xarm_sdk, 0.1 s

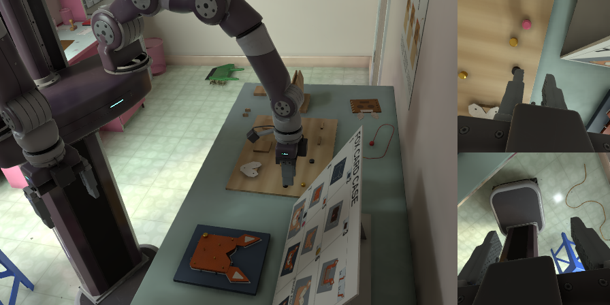R 287 -169 222, 0 0 -100, 0 -100 0, 94. L 498 300 68, 0 -1 -100, 42 -91 1, 27. Base. Camera 962 -363 746, -58 57 -59, 75 65 -11
right.set_servo_cartesian([287.5, -168.6, 221.6, 180.0, 0.1, 0.0])
right.set_gripper_position(850)
left.set_servo_cartesian([498.2, 300.2, 67.9, 179.4, 0.1, 24.9])
left.set_gripper_position(244)
base.move(0.0, 0.0, 0.0)

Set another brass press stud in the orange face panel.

right.set_servo_cartesian([287.5, -168.4, 221.5, 179.9, 0.1, 0.0])
left.set_servo_cartesian([507.9, 335.0, 54.6, 179.8, -0.4, 24.9])
base.move(-0.1, 0.1, 0.0)
